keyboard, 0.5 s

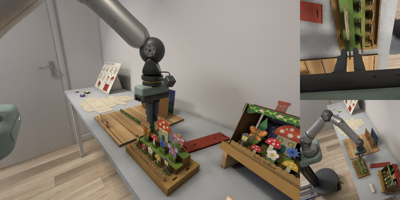R 6 209 442, 0 100 0, -80 0 -60, 13. Base. Camera 315, 0 30 95, 100 1 0

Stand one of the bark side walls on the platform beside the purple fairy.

> d8 r82 w37 z23
